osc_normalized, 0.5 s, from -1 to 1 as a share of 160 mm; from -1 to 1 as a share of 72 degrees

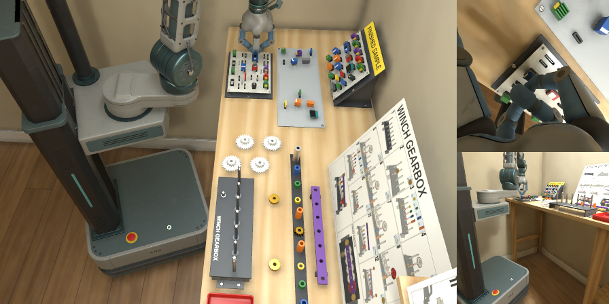R 510 92 852, 0 0 -100, -35 -94 0, 84, tips 0 -126 136, 7 0 151, 0 -23 110, -7 0 151. Base. Camera 114 -912 1725, 17 57 -81, 96 -29 -1

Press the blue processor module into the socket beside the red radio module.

[0.003, 0.006, -0.080, 0.000, 0.000, 0.000, -0.05, 0.000, 0.000, 0.000, 0.000, 0.000, 0.000, 0.000, 0.000, 0.000, 0.000, 0.000, 0.000, 0.000, 0.000, 0.000]
